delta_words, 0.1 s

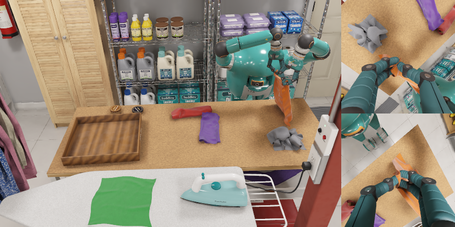R 574 858 1573, 14 99 -1, 81 -12 -58, 0, tips 0 -5 142, 12 9 145, -12 7 144. L 562 821 1389, -27 96 2, -68 -21 70, 0, tips 0 5 142, 12 -6 144, -12 -7 145. Base. Camera 1102, -3 58 81, 100 5 0

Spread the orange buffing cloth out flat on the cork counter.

R left 17 down 13 away 3 tipleft 2t500515492i500486494m500487494 L left 18 down 16 away 2 tipaway 0t500485492i500513494m500514494 B500500500
